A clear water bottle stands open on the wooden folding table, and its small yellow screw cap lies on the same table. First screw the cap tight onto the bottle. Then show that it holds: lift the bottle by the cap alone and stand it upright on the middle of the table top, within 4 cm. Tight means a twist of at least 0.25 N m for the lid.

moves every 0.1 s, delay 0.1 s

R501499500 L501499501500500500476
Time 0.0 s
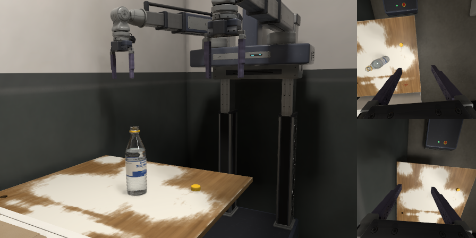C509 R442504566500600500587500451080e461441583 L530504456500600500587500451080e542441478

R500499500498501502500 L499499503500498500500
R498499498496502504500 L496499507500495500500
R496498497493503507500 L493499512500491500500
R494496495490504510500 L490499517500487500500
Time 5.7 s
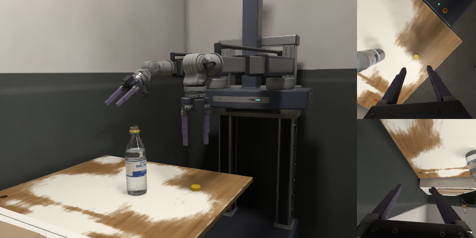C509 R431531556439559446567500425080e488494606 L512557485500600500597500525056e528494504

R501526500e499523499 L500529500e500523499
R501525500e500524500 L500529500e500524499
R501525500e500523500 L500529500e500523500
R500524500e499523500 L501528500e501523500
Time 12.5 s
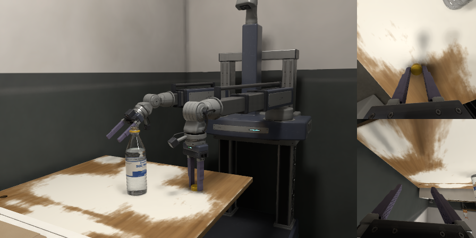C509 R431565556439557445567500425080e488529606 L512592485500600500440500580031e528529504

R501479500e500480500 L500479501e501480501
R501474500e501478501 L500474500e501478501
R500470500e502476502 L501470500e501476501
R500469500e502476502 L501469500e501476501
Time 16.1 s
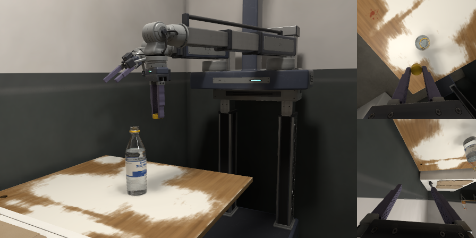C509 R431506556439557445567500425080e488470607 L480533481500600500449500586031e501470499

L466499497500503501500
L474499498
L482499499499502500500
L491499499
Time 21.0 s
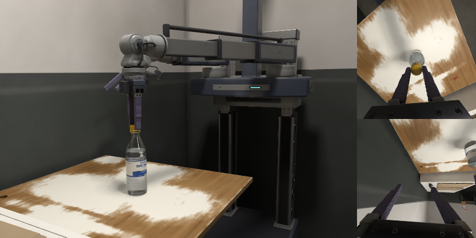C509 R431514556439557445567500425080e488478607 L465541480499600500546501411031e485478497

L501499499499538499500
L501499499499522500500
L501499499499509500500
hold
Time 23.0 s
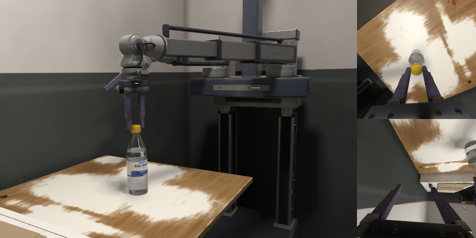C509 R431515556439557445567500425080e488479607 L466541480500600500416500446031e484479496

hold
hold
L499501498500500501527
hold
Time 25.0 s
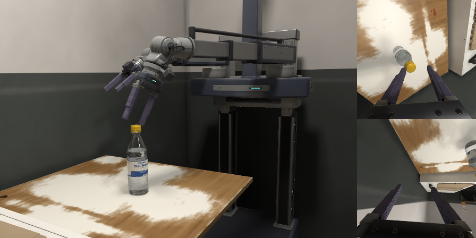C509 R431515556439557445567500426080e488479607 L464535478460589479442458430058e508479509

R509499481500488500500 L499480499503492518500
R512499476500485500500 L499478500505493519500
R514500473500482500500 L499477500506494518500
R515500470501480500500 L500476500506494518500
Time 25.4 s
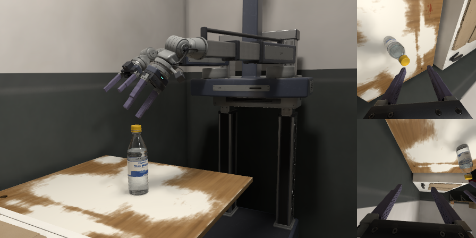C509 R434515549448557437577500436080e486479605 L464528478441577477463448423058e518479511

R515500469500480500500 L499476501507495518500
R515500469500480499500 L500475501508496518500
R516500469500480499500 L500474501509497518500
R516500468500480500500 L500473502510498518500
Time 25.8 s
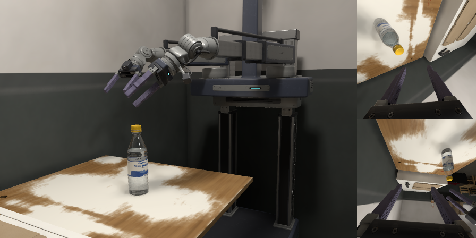C509 R440516536467558426592500460080e479479599 L463518478425563479482450415058e527479510

R517500468500480500500 L500472501511498517500
R517500467500480500500 L500472501512499516500
R518500465500479500500 L500472502512500516500
R519500464500480500500 L501471502513500516500
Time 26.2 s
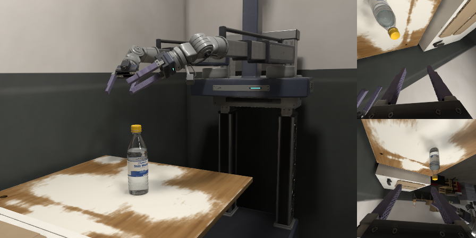C509 R446516525486559420599500483080e472479590 L463509479414548484494459409058e533479508

R520500462500480500500 L501471502513501515500
R521500460500480500500 L501471502513502515500
R522500455501481500500 L501472501513502514500
R523500452500482500500 L501473502513503513500
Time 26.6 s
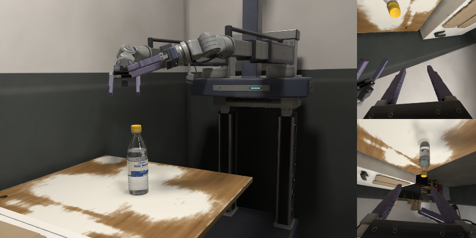C509 R454517507512560421599500515080e464479575 L463497479404529493501478402058e538479504

R523499451500486500500 L502476502512503511500
R521499454500490500500 L502480501509502509500
R518499460 L501485501507502507500
R514498467 L501489501505502505500
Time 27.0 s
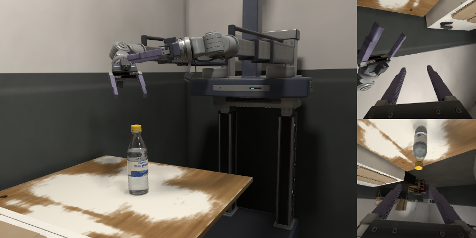C509 R463517487528560425594500535080e462479554 L463488480401514499500495400058e540479501

R511498476 L501493501
R508498483 L501496501501500501500
R504498491
hold
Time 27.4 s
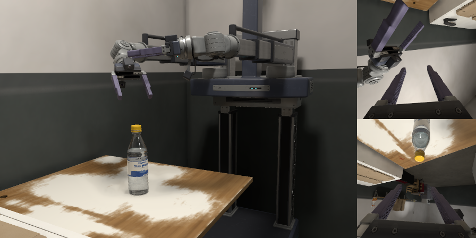C509 R468517476529560426593500536080e464479543 L464486480401510502498500400058e540479500

hold
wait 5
R500500501 L500500501
R500503501e499505500 L500504501e500505500
R501509501e499511500 L501509501e500511500
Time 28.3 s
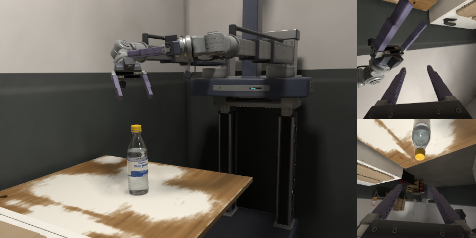C509 R468517475529560425593500536080e464479542 L464486480401510501499500400058e540479500

R501515501e500517500 L501515501e500517500
R501520501e500520499 L501520500e500520499
R500525500e500523498 L500524500e500523499
R500529500e500524497 L500529501e499524499
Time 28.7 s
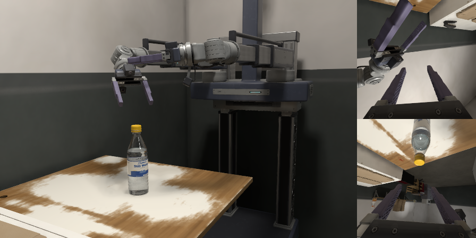C509 R468522475529560425593500536080e464485543 L464490480401510501499500400058e540485500

R501528500e500524497 L501528501e500524500
R501526501e500523499 L501526501e500523500
R501525501e500523500 L501524500e500523499
R500524501e499523500 L500524501e500523499
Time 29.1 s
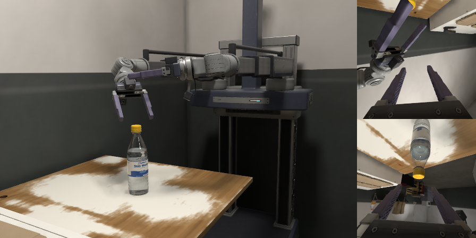C509 R468534475528561426593500536080e465495542 L464503480401512501499500400058e540495500

R500526501e500523499 L500525501e500523500
R501525501e500523499 L501525501e500523500
R501525500e500523499 L501524500e500523499
R501524500e500524500 L501524500e500524499
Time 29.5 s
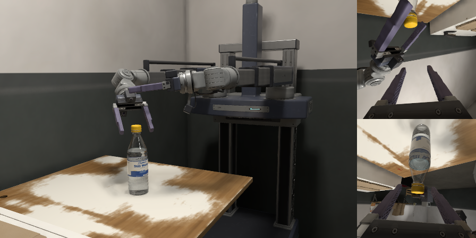C509 R468544476528562426593500536080e465505542 L463513480401512501499500400058e540505500

R500525500e499523499 L500525501e500523499
R500526501e500523499 L501525501e500523500
R500526501e500523499 L501525501e500523500
R501524501e500523500 L501524500e500523499
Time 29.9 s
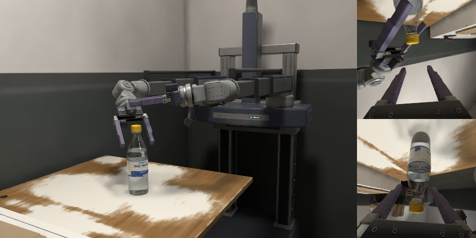C509 R468554475528561426593500536080e464515542 L464523480401512501499500400058e540515500

R501525501e500523500 L500524500e499523499
R500524500e500523500 L500524501e500523499
R500523500e499524500 L500523501e500524500
R501520500e499524502 L501519501e500524500
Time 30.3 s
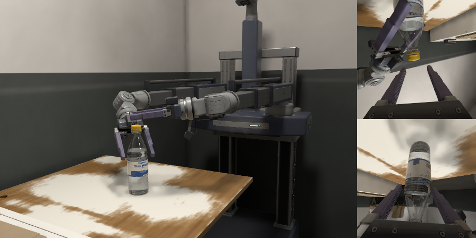C509 R468564475528561426593500536080e465525542 L464533480401512501499500400058e540525500

R501514501e499518502 L501514500e500518499
R500508501e499510501 L501507500e500510499
hold
hold
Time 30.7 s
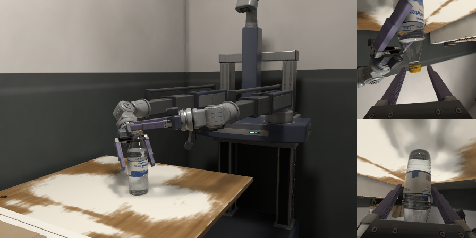C509 R468570475529560425593500536080e464533543 L464539480401510501499500400058e540533500

hold
L500499501
hold
R501498500500500500494 L500499501500500500494
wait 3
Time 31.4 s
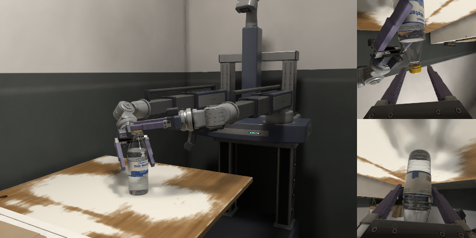C509 R468570475529560425593500536080e464533543 L463539480401510501499500400058e540533500

R500499501500500500494 L501498501500500500494
hold
R500499501500500500494 L501499500500500500494
hold
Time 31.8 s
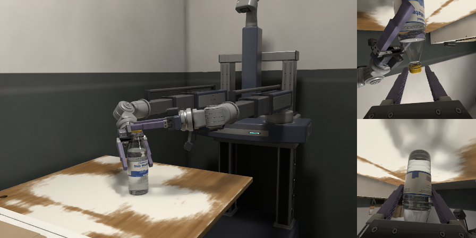C509 R468570475529560425593500536068e464533543 L464539480401510501499500400046e540533500

R500499500500500500494 L500499500500500500494
hold
L500499500500500500494
R500499501500500500494
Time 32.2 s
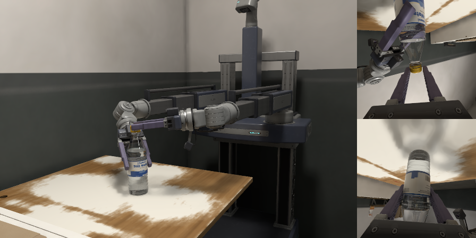C509 R468570475529560426593500536060e464533542 L464539480401510501499500400034e540533500

L500499500500500500494
hold
L501499500500500500494
hold
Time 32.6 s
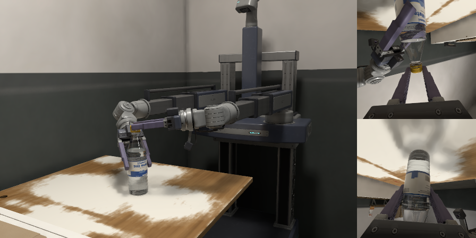C509 R468570475529560426593500536059e464533542 L464539480401510502498500400031e540533500

hold
R501499502499497501500 L500499501500502500500
R502498503499494501500 L500500501500505500500
R502498503499491501500 L500500501500508500500
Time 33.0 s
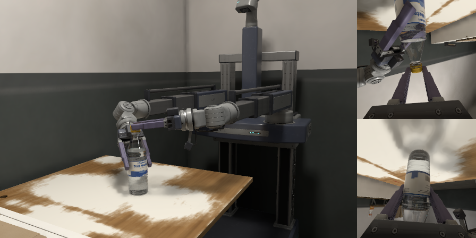C509 R468570475529560426593500536059e464533542 L464539480401510502498500400031e540533499

R503498502499489501500 L500500501500510500500
R503499502500488501500 L500500501500512500500
R503499502500488501500 L500500501500512500500
R503499502499488500500 L500500501500512500500
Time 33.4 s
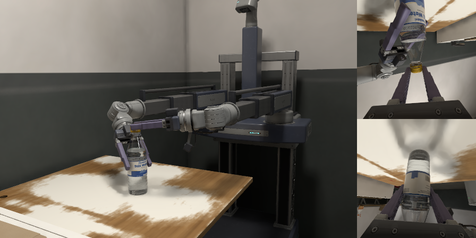C509 R468570476538560430588500548059e459533540 L464539481402510515485500401031e539533493

R504498502499488500500 L500499501500511500500
R504499502500490500500 L501499501500509500500
R503499502500491501500 L501499501499508499500
R503499502
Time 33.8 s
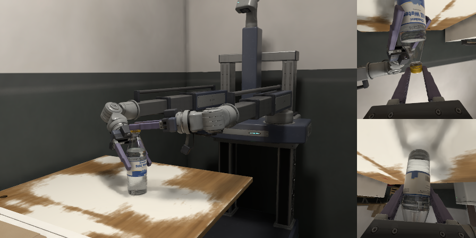C509 R469570476547559435581501559059e454533537 L463539481404510527473500404031e537533485

R502499502
hold
hold
R503499503501496499521
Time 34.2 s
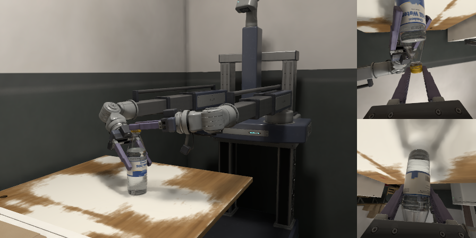C509 R469570476549560437579501562059e454533536 L464539481405510530470500405031e536533483

R504499503501495499500
hold
L501500501
hold
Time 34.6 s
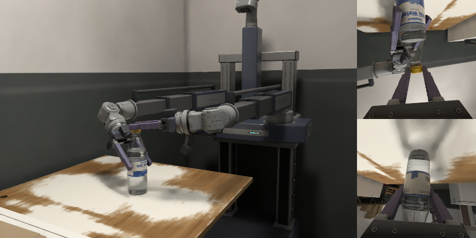C509 R469570476551560438577500563059e453533535 L464539481405510530470500405031e536533483

R500499502
R493499508
R486499517
R478499528500503499500
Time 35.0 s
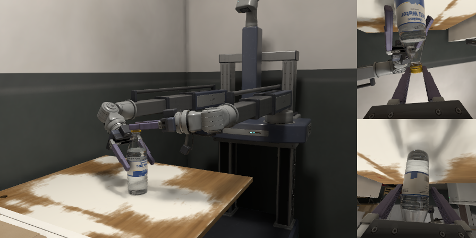C509 R469570478552560439576500565080e452533536 L464539481406510531468500405031e536533483

R474498534500507499500
R475497534499512499500
R481497529498516499500
R488497522498518500500
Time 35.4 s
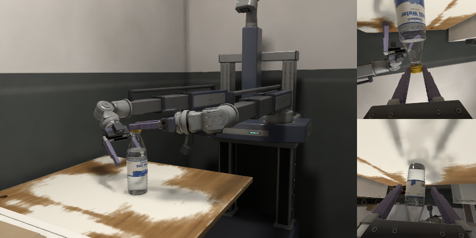C509 R459570490547559435582499558080e447533550 L464539481406510531468500405031e536533483

R492497516499517500500
R495497511499515499500
R496497508499512499500
hold
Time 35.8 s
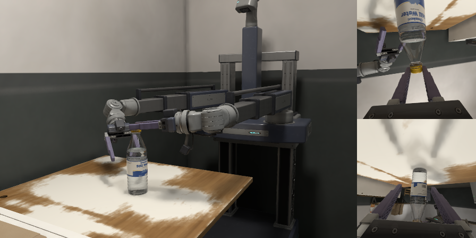C509 R455569498531558424593499537080e453533563 L464539481406510531468500405031e536533483

hold
hold
hold
R501499501
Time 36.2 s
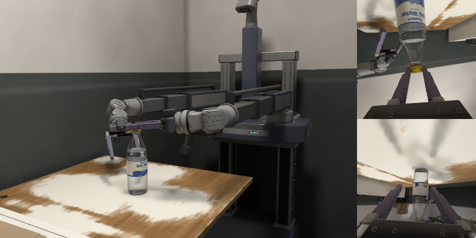C509 R454569499527557423595499532080e455533565 L464539481406510531468500405031e536533483

hold
hold
R501499500
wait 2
R501497500 L501497500
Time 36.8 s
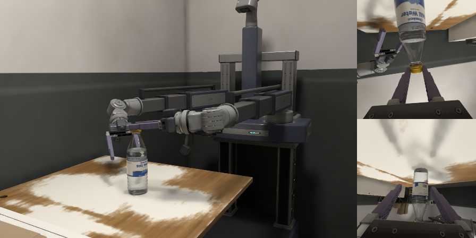C509 R455569499527557423595499532080e455533565 L464539481406510531468500405031e536533483

R501490500e502491501 L501491500e500491499
R501481500e501483501 L501481500e500483499
R501473501e501477502 L501472501e500477499
R501471501e501476502 L501469501e500476499
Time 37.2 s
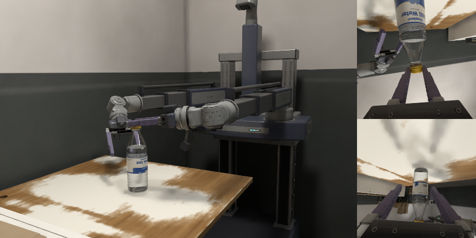C509 R455564498527557423595499532080e456529565 L464535481406511531468500405031e536529483

R500473501e501476501 L501471501e500476500
R500479501e501480500 L501478501500500500500e500480500
Re501489500 L501487501
hold
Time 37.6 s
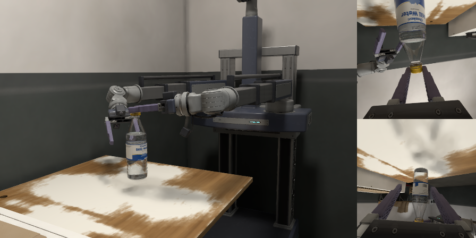C509 R455555499527557423595499532080e455519565 L464526481406511531468500405031e536519483

L500498501
hold
hold
hold
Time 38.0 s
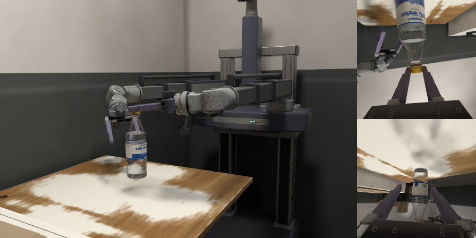C509 R455555499527557423595499532080e455519565 L464526481406510531468500405031e536519483

L495498500500501500500
L489498499
L480498497
L475497495
